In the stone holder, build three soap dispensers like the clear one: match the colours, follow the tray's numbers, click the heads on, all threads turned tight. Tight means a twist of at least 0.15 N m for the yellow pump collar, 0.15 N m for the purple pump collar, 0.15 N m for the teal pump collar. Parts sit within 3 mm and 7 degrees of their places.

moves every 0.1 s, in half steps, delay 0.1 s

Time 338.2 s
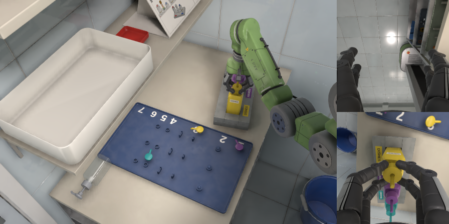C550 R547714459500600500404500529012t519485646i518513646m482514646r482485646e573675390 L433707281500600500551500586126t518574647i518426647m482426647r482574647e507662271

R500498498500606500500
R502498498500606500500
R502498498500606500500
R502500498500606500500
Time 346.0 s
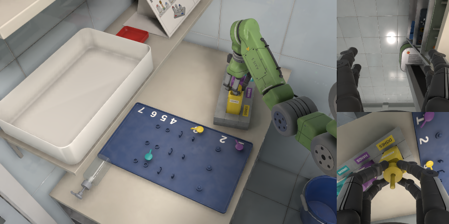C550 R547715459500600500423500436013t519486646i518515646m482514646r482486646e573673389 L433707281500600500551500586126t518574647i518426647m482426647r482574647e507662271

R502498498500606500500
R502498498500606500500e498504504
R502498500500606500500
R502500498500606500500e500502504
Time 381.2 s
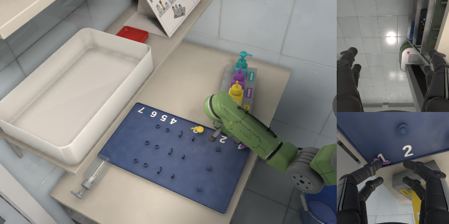C550 R540741425526593525426503567039t519472646i518527646m482528646r482472647e581693358 L433707281500600500551500586126t518574647i518426647m482426647r482574647e507662271

R489500515498464502500
R489500513498464502500
R489500513496464502500
R489500515496462502500
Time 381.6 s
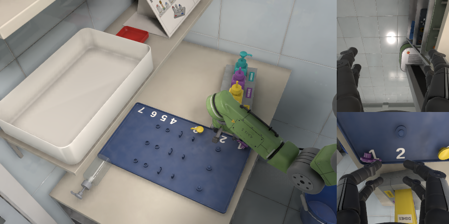C550 R537741428518594528411504545039t519472646i518527646m482528646r482472647e581693358 L433707281500600500551500586126t518574647i518426647m482426647r482574647e507662271

R489500513496462502500
R491500513498464502500
R491498511498464502500
R493498511498464502500
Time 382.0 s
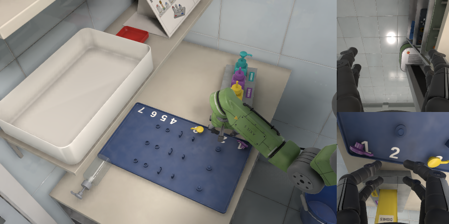C550 R534741432509595530402504518039t519472646i518527646m482528646r482472647e581693358 L433707281500600500551500586126t518574647i518426647m482426647r482574647e507662271

R493498509498462502500
R493500509498462502500
R493498509498464502500
R493498507498464502500
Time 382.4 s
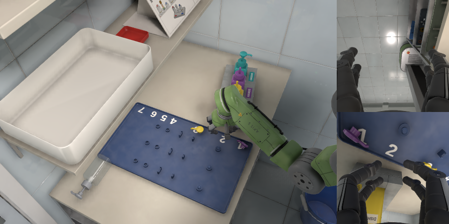C550 R532741433501596529400503494039t519472646i518527646m482528646r482472647e582693358 L433707281500600500551500586126t518574647i518426647m482426647r482574647e507662271

R495498508498462502500
R495498508500462502500
R495498506500464502500
R498496504500464504500
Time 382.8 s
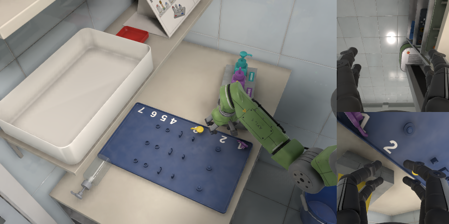C550 R531741435492596527406502467039t519472646i518527646m482528646r482472647e582693358 L433707281500600500551500586126t518574647i518426647m482426647r482574647e507662271

R500496504500464504500
R500498504500462502500
R500498502500462502500
R500496502500464504500
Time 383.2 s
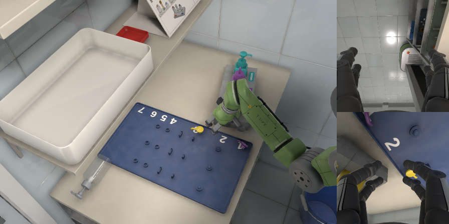C550 R530741436483596523419500442039t519472646i518527646m482528646r482472647e583693358 L433707281500600500551500586126t518574647i518426647m482426647r482574647e507662271

R500496502498464504500
R500498502500462502500
R502498502500462502500
R502496500500464504500
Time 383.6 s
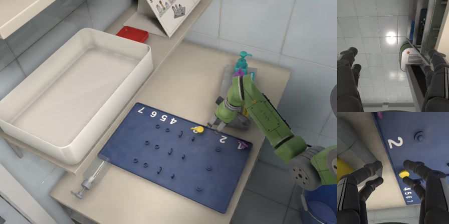C550 R529740436476596517438498422039t519472646i518527646m482528646r482472647e583692360 L433707281500600500551500586126t518574647i518426647m482426647r482574647e507662271

R502494500500464504500
R504496500500464504500
R504496500500464504500
R506498499499462506500
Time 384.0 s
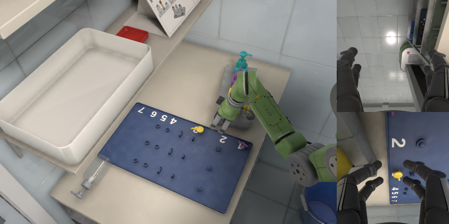C550 R529739437469595508464496407039t519472646i518527646m482528646r482472647e582691363 L433707281500600500551500586126t518574647i518426647m482426647r482574647e507662271

R508498497497462506500
R510496497499464506500
R510496497499464508500
R512498495499464508500
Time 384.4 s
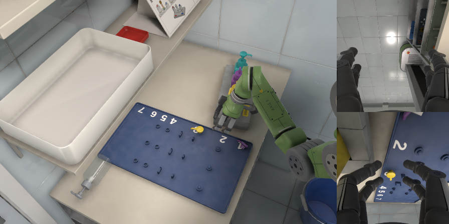C550 R530739436464593499488495401039t519472646i518527646m482528646r482472647e582691365 L433707281500600500551500586126t518574647i518426647m482426647r482574647e507662271

R517498493499464508500
R519498492499466510500
R521498492499466512500
R525500490499466512500
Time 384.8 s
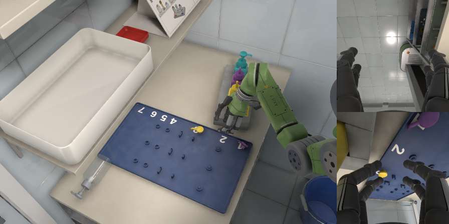C550 R534739434459590488514494401039t519472646i518527646m482528646r482472647e582690368 L433707281500600500551500586126t518574647i518426647m482426647r482574647e507662271

R529500489499466514500
R533502487497468516500
R537504485494468518500
R542506484494470520500
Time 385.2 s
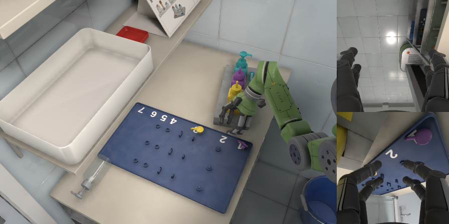C550 R540739432453585476538495408039t519472646i518527646m482528646r482472647e583689371 L433707281500600500551500586126t518574647i518426647m482426647r482574647e507662271

R544506482492472521500
R546508480490474523500
R548512478490474525500
R547516474488478525500
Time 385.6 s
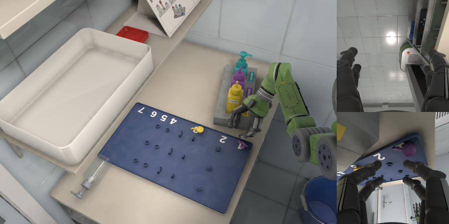C550 R549740427446575461557497418039t519472646i518527646m482528646r482472647e585687375 L433707281500600500551500586126t518574647i518426647m482426647r482574647e507662271

R536516479490484519500
R524512484493488511500
R511506489497494506500
R504500496500498502500
